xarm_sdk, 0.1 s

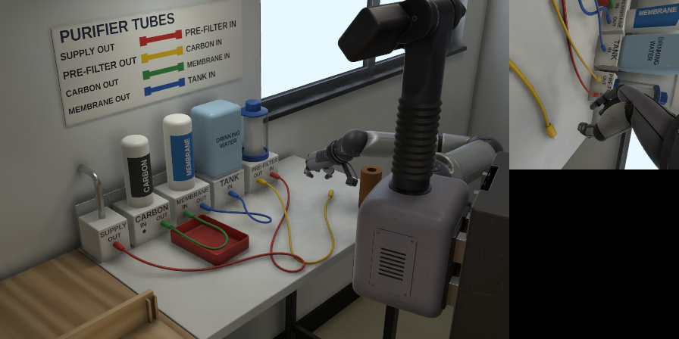R 406 -466 81, 18 -60 -78, 95 30 -1, 18, tips 12 18 104, 12 61 105, 6 37 62, -8 34 55. Base. Camera -151 869 767, 45 -79 -42, -87 -49 -1
arm.set_servo_cartesian([406.4, -465.9, 81.3, -179.3, 38.9, 107.9])
arm.set_gripper_position(194)
arm.move_thumb(12.4, 17.9, 104.0)
arm.move_index(12.3, 60.9, 105.0)
arm.move_middle(5.6, 37.0, 62.1)
arm.move_ring(-8.4, 33.9, 55.3)
base.move(0.0, 0.0, 0.0)

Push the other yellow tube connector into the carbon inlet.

arm.set_servo_cartesian([382.7, -479.0, 64.8, -179.5, 39.5, 97.8])
arm.move_thumb(12.2, 18.0, 104.0)
arm.move_index(12.2, 60.8, 105.0)
arm.move_middle(5.6, 37.0, 62.2)
arm.move_ring(-8.4, 33.4, 55.0)
base.move(-0.1, 0.0, 0.0)
